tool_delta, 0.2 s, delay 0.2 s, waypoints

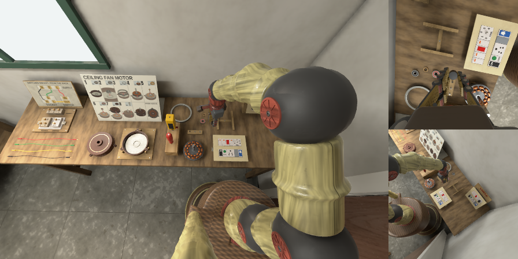R 110 769 404, 4 100 1, 23 0 -97, 22. Camera 908, 0 91 42, 100 0 0

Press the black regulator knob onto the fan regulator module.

R590588511499501505491
